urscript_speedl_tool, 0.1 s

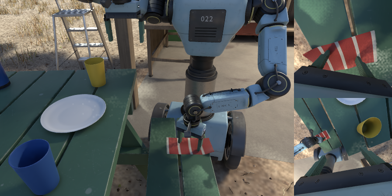R -88 218 734, 0 100 0, -96 0 27, 110. L 153 670 635, -1 100 0, -83 0 56, 80. Camera 1114, -3 55 84, 100 5 0

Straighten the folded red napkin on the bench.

speedl(in_tool([0.000, 0.000, 0.000, 0.00, 0.00, 0.00]), a=5) # right
rq_move(0) # right
speedl(in_tool([-0.048, -0.087, -0.104, -0.51, 0.07, -0.52]), a=5) # left
rq_move(86) # left
